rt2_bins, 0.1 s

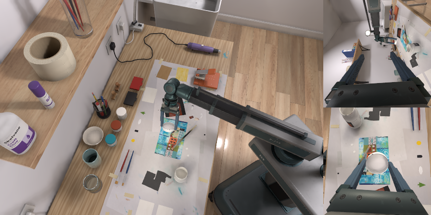R 437 -589 92, 27 40 -88, 64 -75 -14, 67. L 498 -89 301, -26 -97 0, 0 0 -100, 80. Camera 741 -158 1252, -25 -41 -88, -87 50 1

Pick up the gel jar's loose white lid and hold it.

0 131 146 134 136 120 132 75 128 128 128 128 128 128 0
